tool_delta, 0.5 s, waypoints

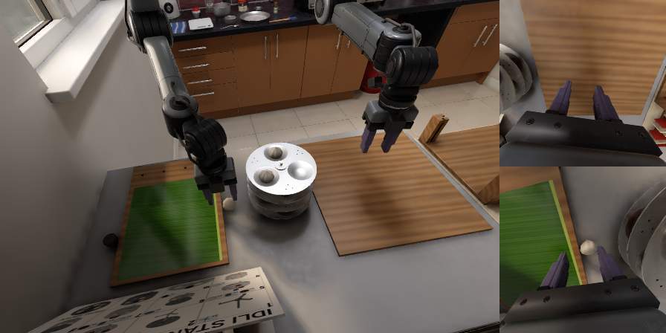R -103 530 380, 3 100 1, 99 -3 16, 54. L 300 436 456, 1 100 0, 100 -1 -4, 42. Base. Camera 587, -4 74 68, 100 5 0

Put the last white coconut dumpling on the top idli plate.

R501510530501500500500 L500500500500500500500 B500500500
